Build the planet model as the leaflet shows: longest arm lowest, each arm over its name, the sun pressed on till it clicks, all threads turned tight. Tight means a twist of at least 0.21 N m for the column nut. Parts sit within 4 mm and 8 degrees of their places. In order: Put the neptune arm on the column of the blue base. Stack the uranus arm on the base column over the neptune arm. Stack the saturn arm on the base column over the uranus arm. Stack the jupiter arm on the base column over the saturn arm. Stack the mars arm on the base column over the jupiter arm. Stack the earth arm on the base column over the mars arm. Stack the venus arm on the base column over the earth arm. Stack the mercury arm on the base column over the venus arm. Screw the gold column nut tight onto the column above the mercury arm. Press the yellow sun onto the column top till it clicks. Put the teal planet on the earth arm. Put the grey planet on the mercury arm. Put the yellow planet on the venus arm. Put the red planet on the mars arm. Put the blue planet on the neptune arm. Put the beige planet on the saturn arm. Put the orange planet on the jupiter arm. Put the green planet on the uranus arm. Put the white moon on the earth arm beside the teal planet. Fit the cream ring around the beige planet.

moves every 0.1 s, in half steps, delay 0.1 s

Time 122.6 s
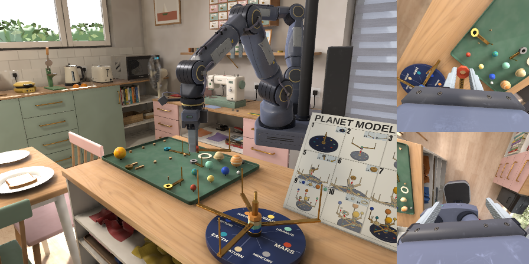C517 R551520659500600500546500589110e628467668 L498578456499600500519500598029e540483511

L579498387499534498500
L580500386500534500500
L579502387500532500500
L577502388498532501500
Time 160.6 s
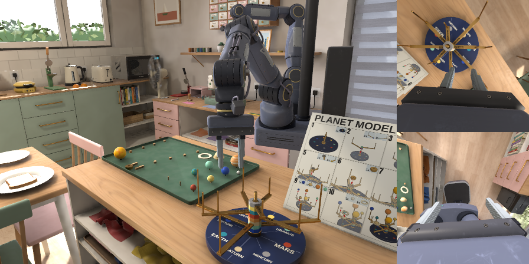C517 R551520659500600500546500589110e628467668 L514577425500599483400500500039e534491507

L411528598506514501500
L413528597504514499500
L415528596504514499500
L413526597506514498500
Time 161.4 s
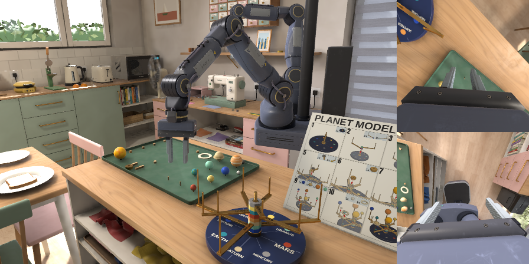C517 R550520659500600500546500589110e628467668 L477589464498600491402500519036e522491521

L415528596504512499500
L413526597504514499500
L413526597504514499500
L413526597504514499500
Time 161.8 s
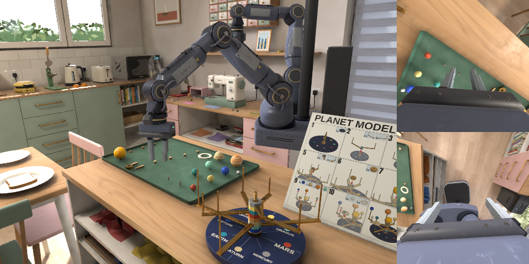C517 R551520659500600500546500589110e628467668 L459595484499600494404501529036e513498528

L415526593504512499500
L415528596506514498500
L415528596506514498500
L418526593504514499500
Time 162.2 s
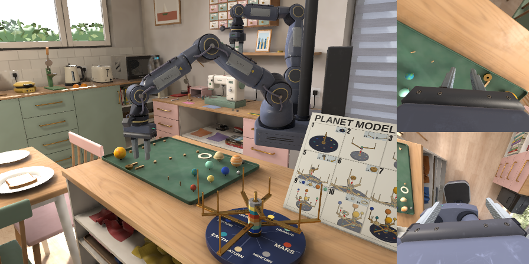C517 R550520659500600500546500589110e628467668 L441601503500600497407501538036e504510535

L431520580503510501500
L450514558503508501500
L473508532
hold
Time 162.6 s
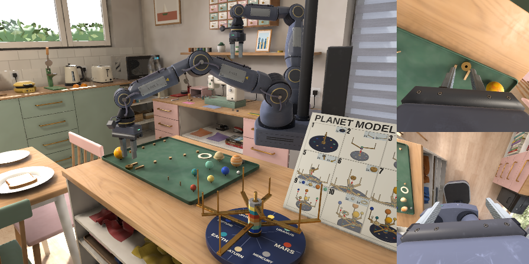C517 R550520659500600500546500589110e628467668 L427606518501600499410501544036e498521539

L501496502501500502500
L502496499
hold
L502500499500504500509
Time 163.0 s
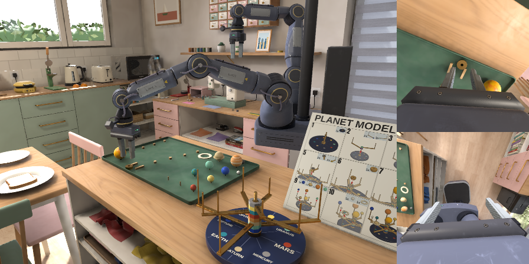C517 R551520659500600500546500589110e628467668 L427606518500600500410500544036e498521539

L502508499500518500500
L501518494500532500500
L503528493500536500500
L503532493500532500500
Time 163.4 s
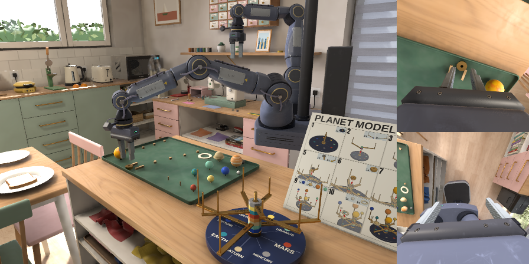C517 R551520659500600500546500589110e628467668 L427608517500600500418500557039e498524537

L502528496
L502524499498506501500
L503522501
L503518501
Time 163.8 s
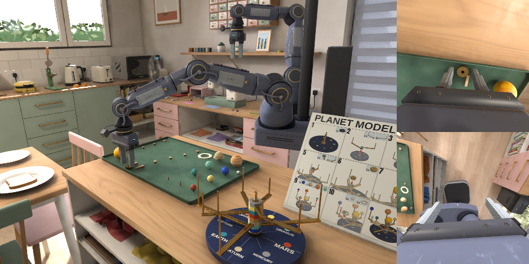C517 R550520659500600500546500589110e628467668 L427615517500600500425500566045e497527537

L503510501
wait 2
L503498501500500500460
L503498501500500500460
L503498501500500500460
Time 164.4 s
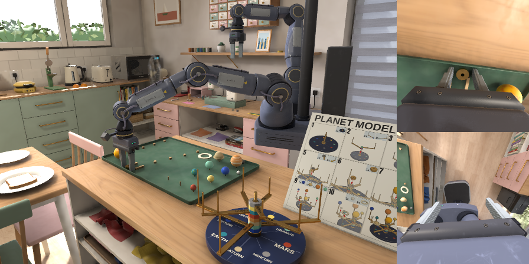C517 R551520659500600500546500589110e628467668 L427617517500600500425500566045e497529537

hold
L503498501501500502460
L503498501501500502470
L503498501500500500500
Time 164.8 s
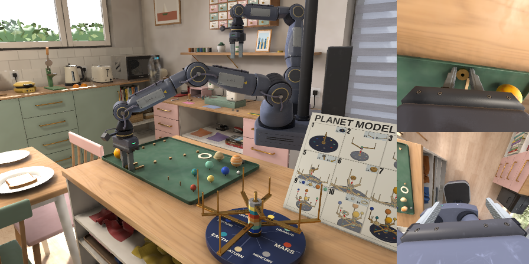C517 R551520659500600500546500589110e628467668 L427617517500600500425500566030e497528537

hold
hold
hold
hold
L503466501
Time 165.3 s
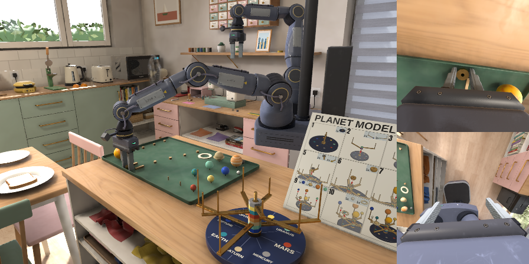C517 R551520659500600500546500589110e628467668 L427617517500600500425500566030e497529537

L504432499
L511400495500496500500
L524396486500488500500e523428506
L546410472500478500500
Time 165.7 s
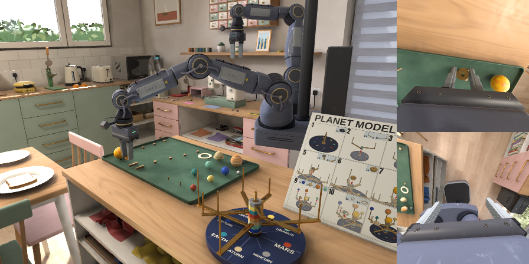C517 R551520659500600500546500589110e628467668 L429601515500600500423500563030e500517537

L567432456500466500500
L588460441500454500500
L603474431502446499500
L611482426502444499500
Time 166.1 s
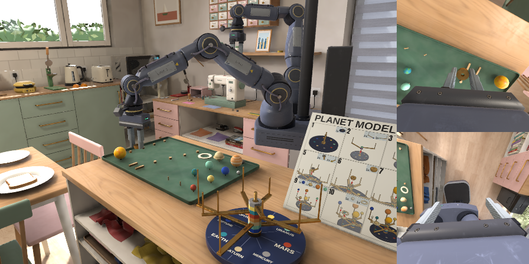C517 R551520659500600500546500589110e628467668 L445591504500600500407500538030e510500535

L613482420500442500500
L611484421500442500500
L606484422499442498500
L608484416499442498500
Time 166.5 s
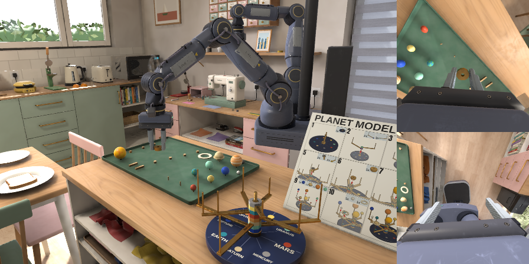C517 R551520659500600500546500589110e628467668 L467588488500600500400500497030e520489530

L602484415500442500500
L601484411500442500500
L596484409500444500500
L593482404500442500500
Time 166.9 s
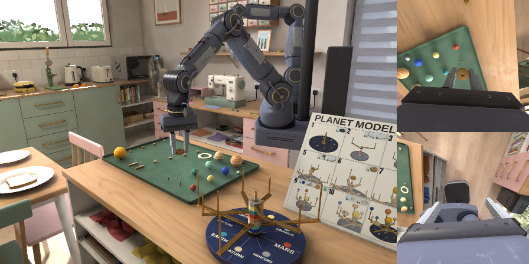C517 R551520659500600500546500589110e628467668 L487585470500600500409500458030e527485524

L590482401500442500500
L585484400499444498500
L584484396499442498500
L580484393500442500500
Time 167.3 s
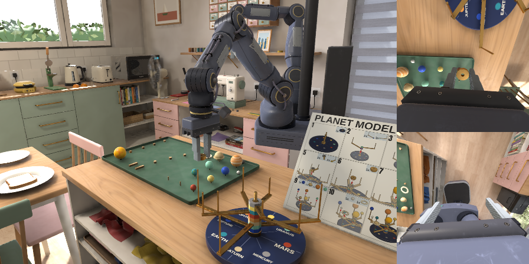C517 R550520659500600500546500589110e628467668 L505582449500600500434500425030e528489516

L578484390500442500500
L576484387498442501500
L574484391498444501500
L574484391498444501500
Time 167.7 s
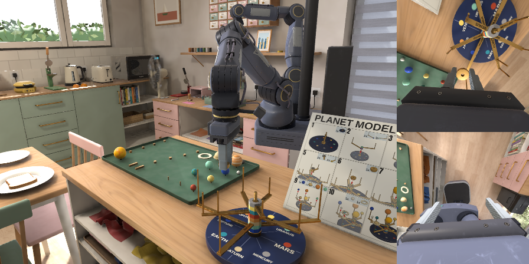C517 R550520659500600500546500589110e628467668 L520579427500600500470500405030e529499502

L574484391500444500500
L561488408500452500500
L547490433498464501500
L526492463498480501500
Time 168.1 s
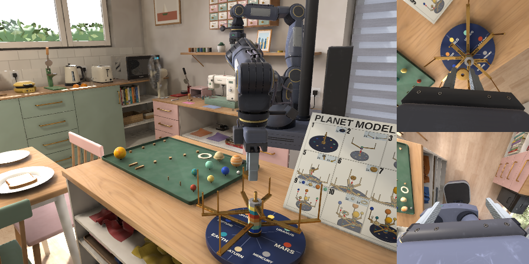C517 R551520659500600500546500589110e628467668 L532577408500600501504501400030e538512486

hold
hold
hold
hold
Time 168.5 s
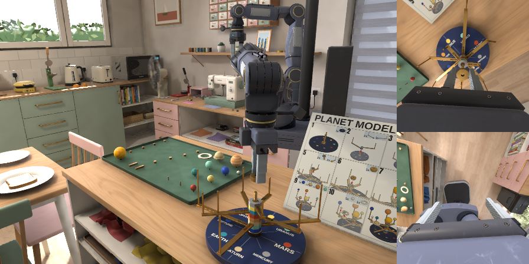C517 R551520659500600500546500589110e628467668 L533577406500600500506500400030e539514484

hold
L501500502
L501504502
L501510502
L503510501
L503510501
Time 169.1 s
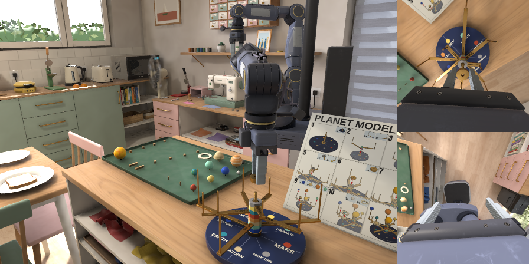C517 R551520659500600500546500589110e628467668 L533578406500600500506500400030e539514484

L501510502
L501510502
L501510502
L503510501
